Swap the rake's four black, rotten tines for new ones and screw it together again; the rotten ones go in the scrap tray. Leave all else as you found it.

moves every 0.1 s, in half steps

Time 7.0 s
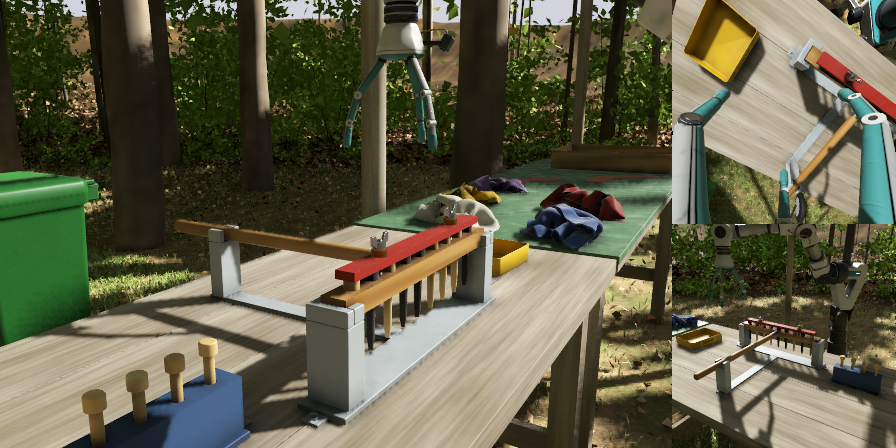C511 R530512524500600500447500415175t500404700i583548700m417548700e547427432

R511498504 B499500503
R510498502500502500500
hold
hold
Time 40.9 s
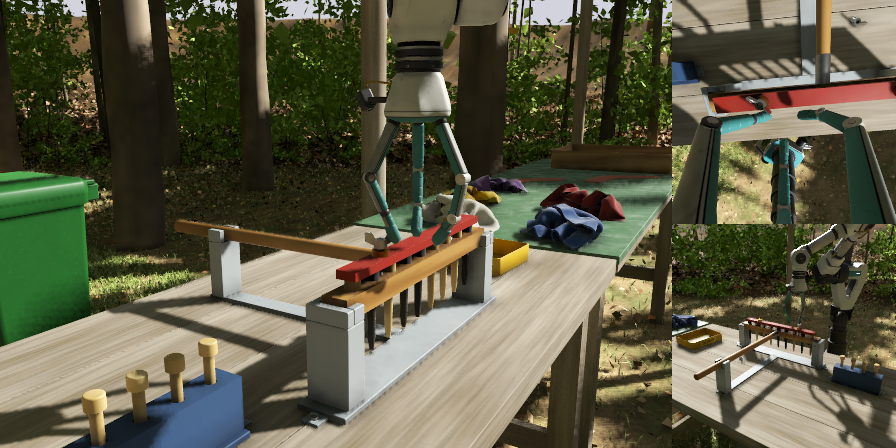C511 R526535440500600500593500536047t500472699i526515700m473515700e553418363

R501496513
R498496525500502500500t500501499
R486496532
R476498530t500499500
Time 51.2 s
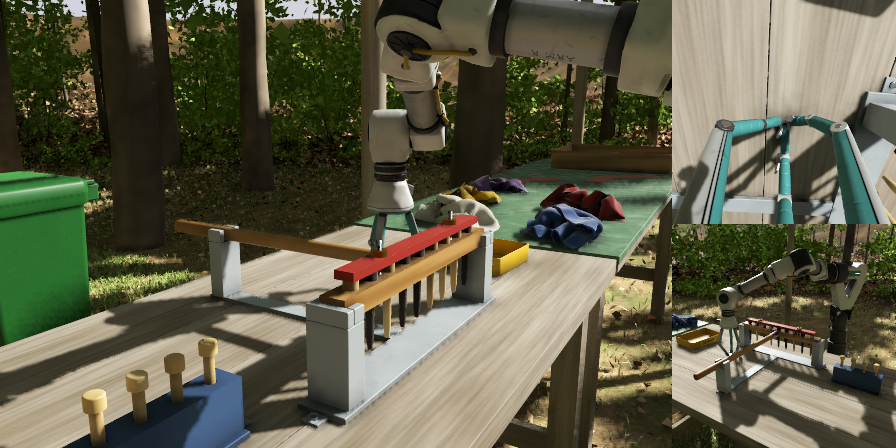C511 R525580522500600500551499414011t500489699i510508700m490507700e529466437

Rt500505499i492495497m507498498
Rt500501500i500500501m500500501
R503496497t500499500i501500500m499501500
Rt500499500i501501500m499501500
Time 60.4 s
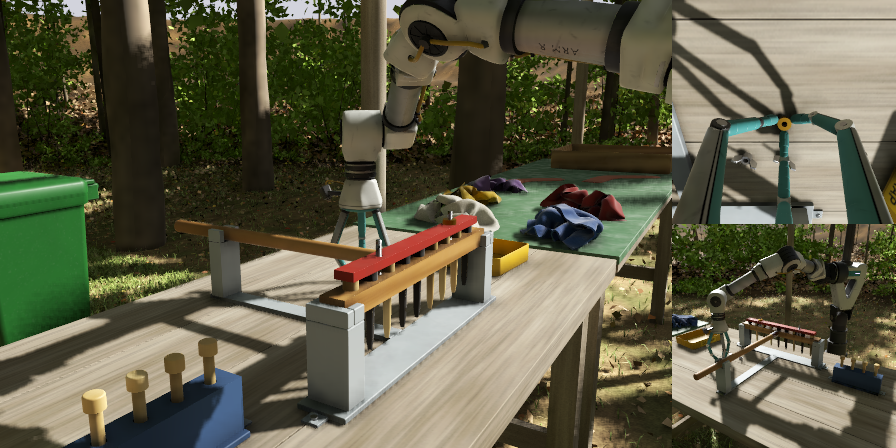C511 R512580531500600500590500544023t500482699i516510699m485509699e538464451

Rt500493500i507503500m492504500
Rt500494501i506503501m493504501
R504482498t500496501i504502501
R503460497t500501500i498499500m502499500
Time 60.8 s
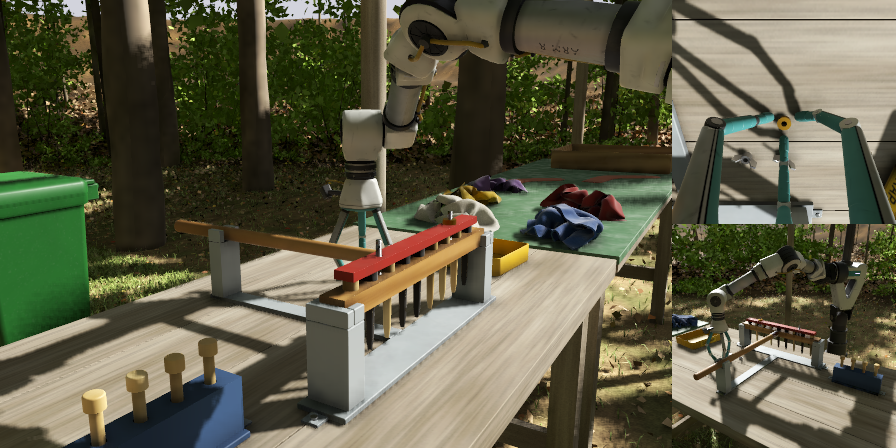C511 R512580531500600500590500543038t500475700i523513700m478513700e538464451

R511432486t500507498i491495498m509495498
R523408468t500508498i490494497m510494497
R541394445t500499500i501500500m499500500
R555388426i505503502m495503502
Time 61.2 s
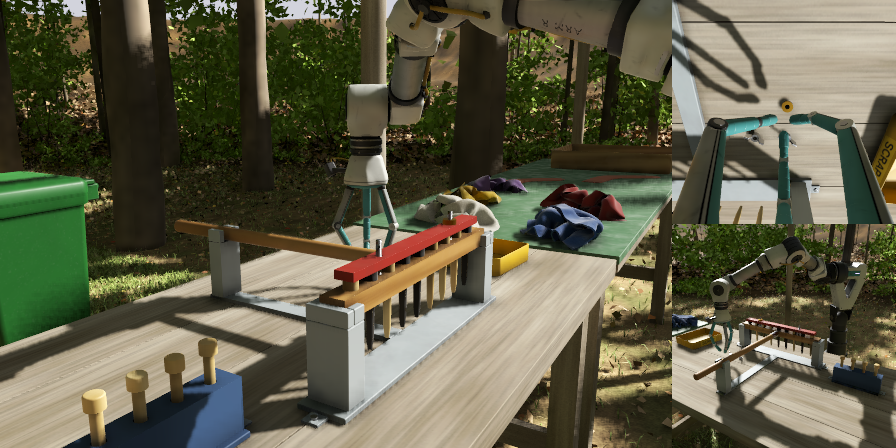C511 R514569527500600500590500544021t500482698i514508697m486508698e538454446

R566388412i505503502
R572390405t500499501
R573390403
R574392404e516416408
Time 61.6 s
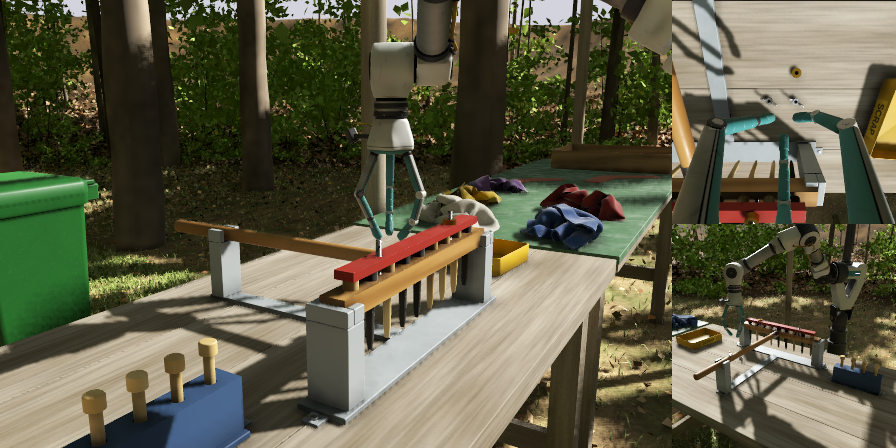C511 R526550512500600501590500544032t500478700i519511699m481511700e540436431

R573392403
R575394402
R574404400
R576420399
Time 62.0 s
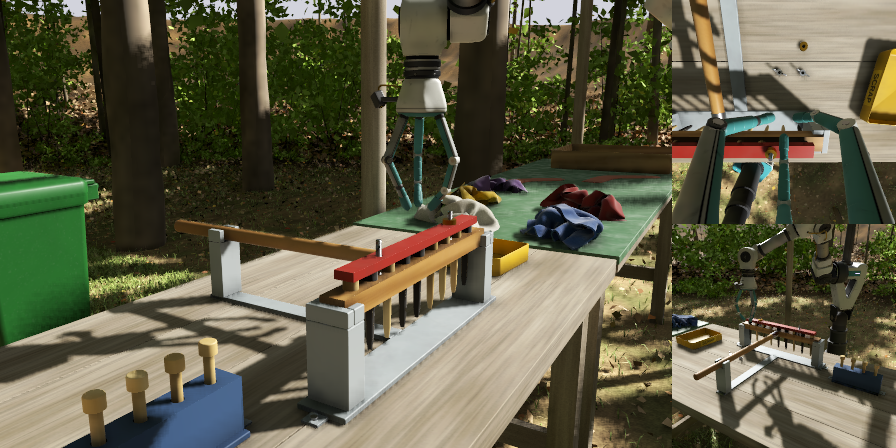C511 R537534497500600501590500544032t500478700i519511699m481511700e544422414

R569450409
R557484425
R540516447
R524544470
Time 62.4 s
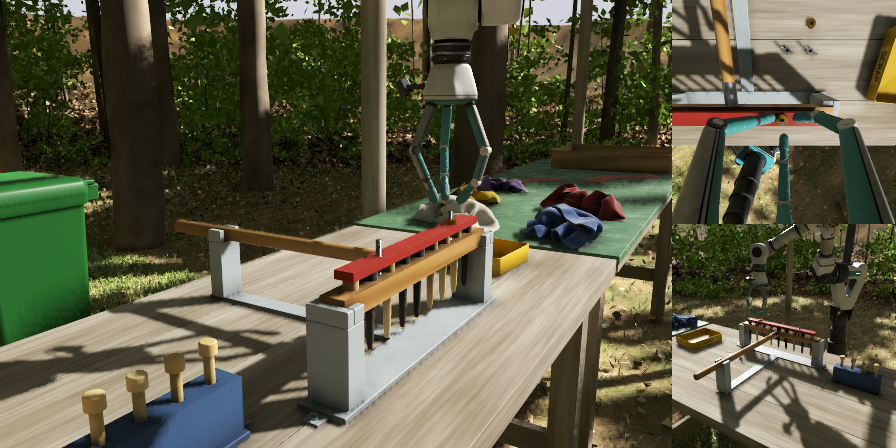C511 R545532485500600500590500544032t500478700i519511699m481511700e549416403

R511552486
R507548495
R504532498
hold
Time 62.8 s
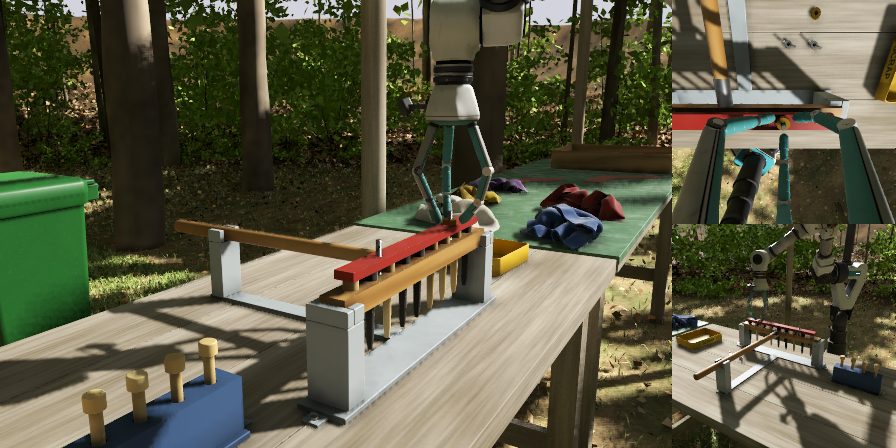C511 R546539485500600500590500544032t500478700i519511699m481511700e548417405

hold
hold
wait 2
R503500497t500504500i497499500m504498500
R502500495t500506500i496498500m505497500
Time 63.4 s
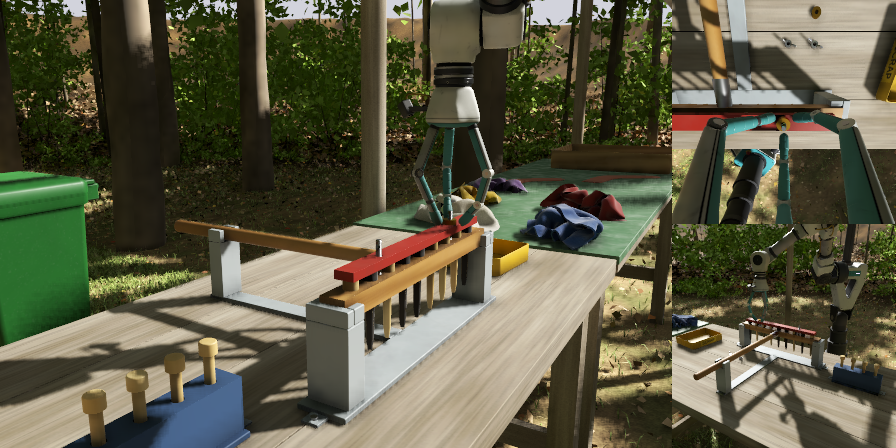C511 R546539484500600500590500544028t500479700i518510699m482510700e548417406

Ri496498500m505497500
Rt500506500i496497500m505497500
Rt500505500i496498500m505497500
Rt500506500i496498500m505497500
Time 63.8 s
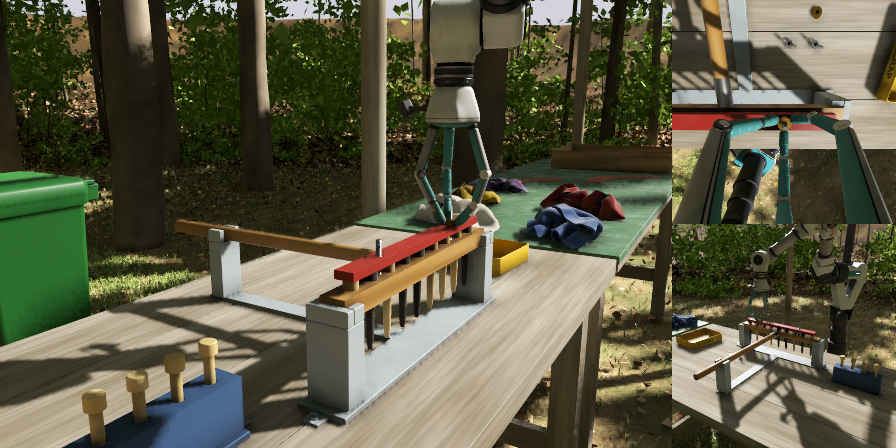C511 R546539484500600500590500544019t500485700i515508700m487507700e548417405

Rt500502499i498499499m503498498
Rt500506497i492495497m508495496
Rt500507497i490494496m510494495
Ri491495497m510495497
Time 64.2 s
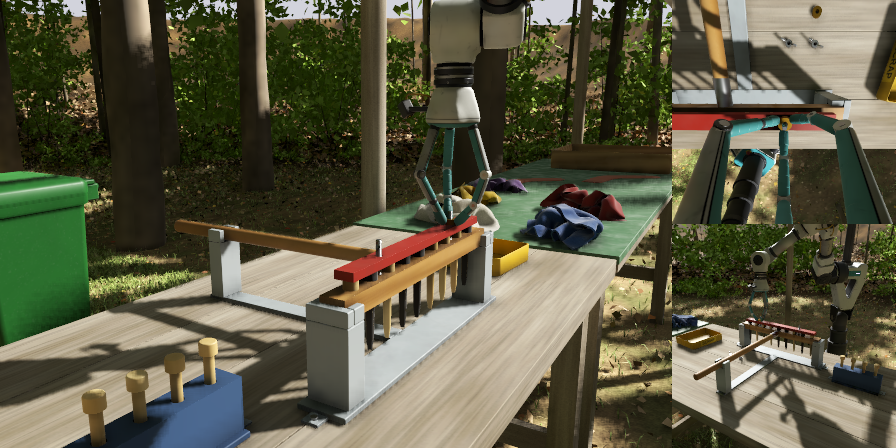C511 R546539484500600500590500544016t500486699i514508699m488506699e548417405

R502496499
R502484499
R502470499
R502456499
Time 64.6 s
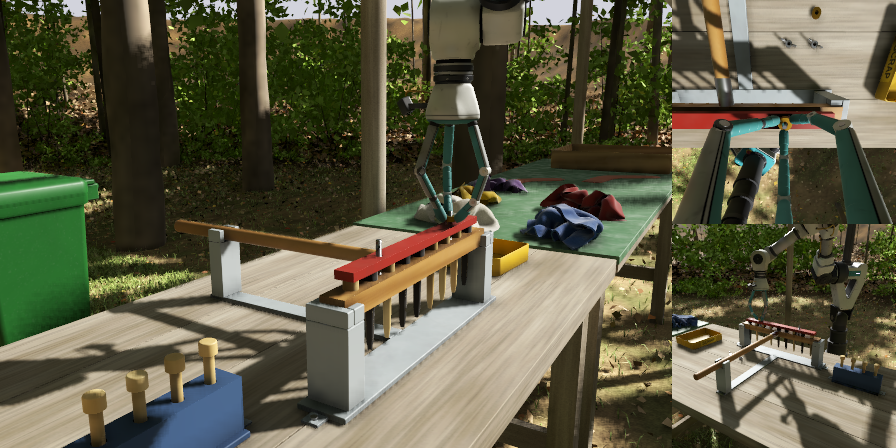C511 R546538484500600500590500544016t500486699i514508699m488507700e548416405

R498448501i490495497
R485450511
R467460525
R445490544i491494497m509497497
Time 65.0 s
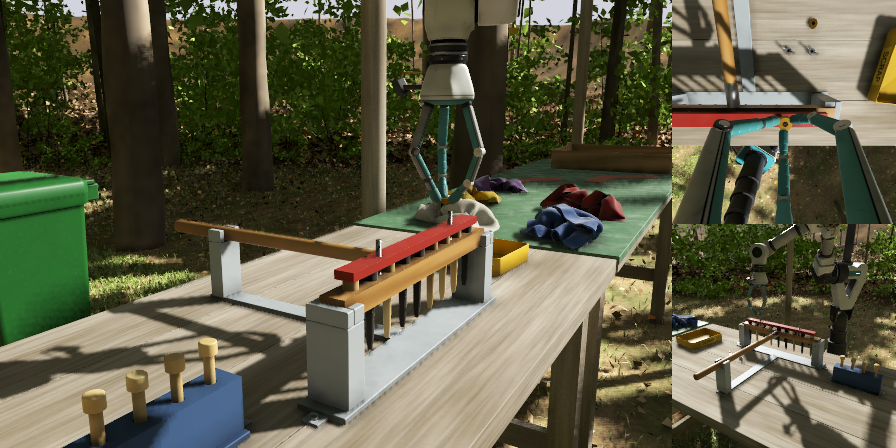C511 R543530486500600500590500544016t500487699i514509699m488506700e548416403

R425524559
R412562569
R405588572
R406604574e447596593
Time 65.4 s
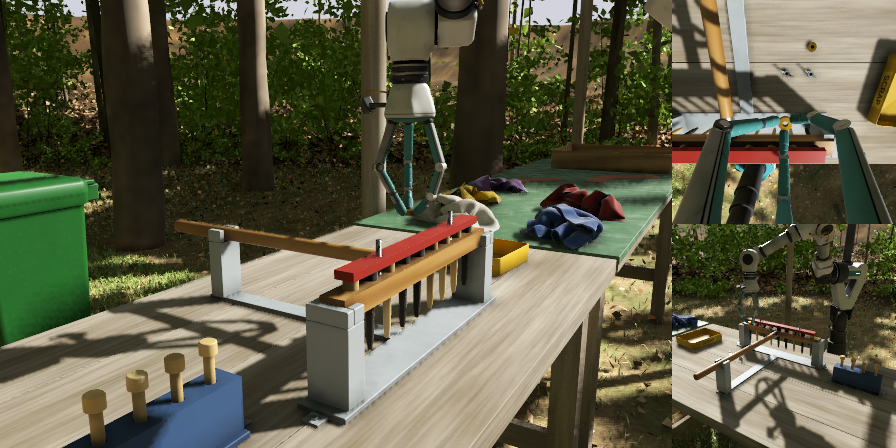C511 R529540497501600499590499544016t500487699i515508699m489507700e542424413

R407608571
R409612570
R408612569
R411616567
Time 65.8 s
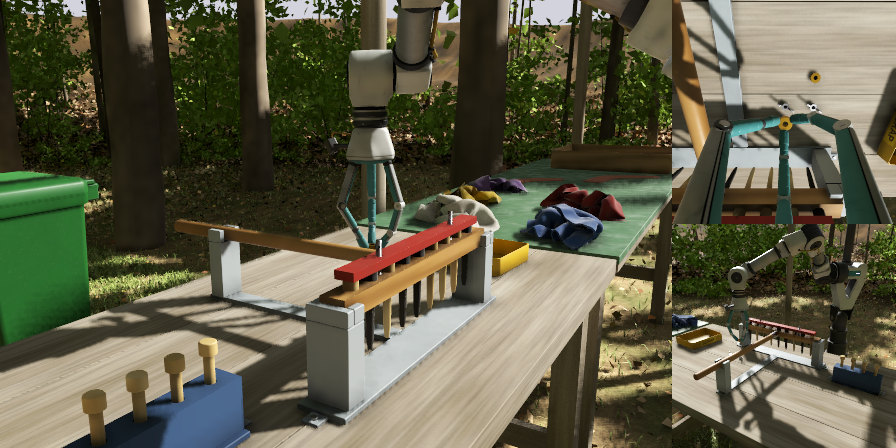C511 R514558508501600499590499544016t500487699i515508699m489507700e535440426

R419616564t500505499i490495497m509498497
R437610550
R458600534
R479576516
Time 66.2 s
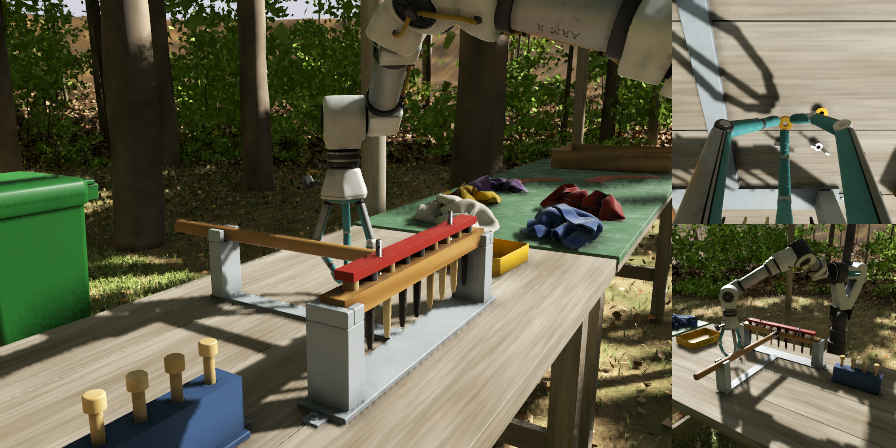C511 R504575516501600499590499544016t500487699i515508700m489507700e532457438

R493552505
hold
hold
R503502497
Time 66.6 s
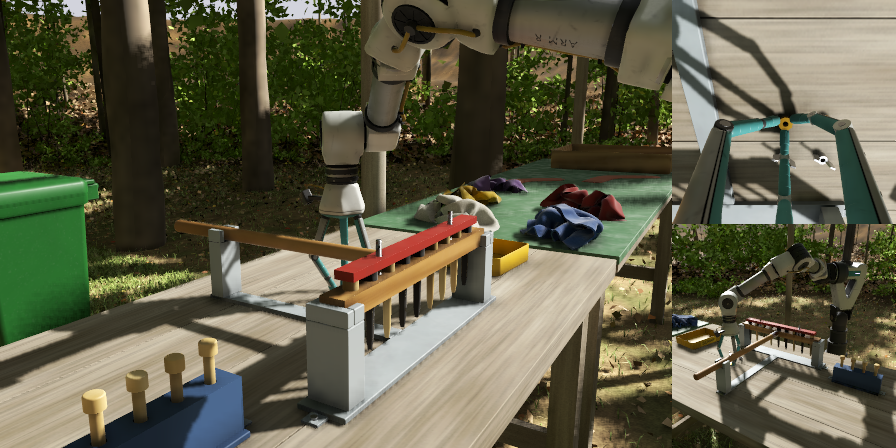C511 R503580517500600500590500544016t500487699i515508700m489507700e532461440

hold
hold
Rt500502499i494498498m504498498
Rt500499500i500499500m500500501
Ri501500500m499501500
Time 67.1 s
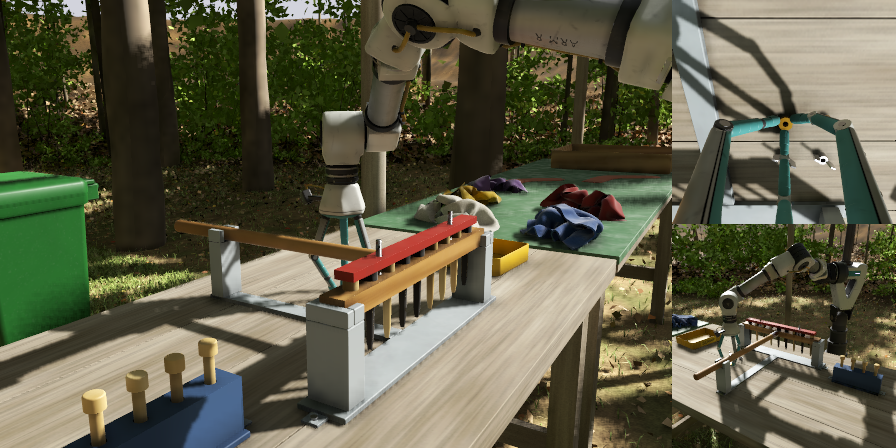C511 R503580517500600500590500544017t500486699i515509700m489507699e532461440

Rt500499500i502501500m499501500
Rt500498500i502501500m498502500
Rt500497500i503502500m497502500
Rt500493500i506504500m492505500
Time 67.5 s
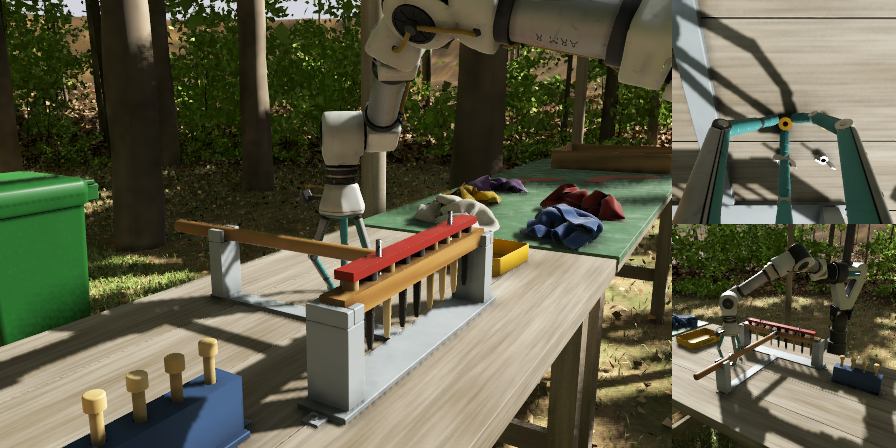C511 R503580517500600500590500544021t500484699i517509699m487508699e532461440

Ri506505500m491505500
Ri506504500m491504500
R502488499t500495500i506504500m492503500
R504466498500502500500t500489500i510506500m489505500
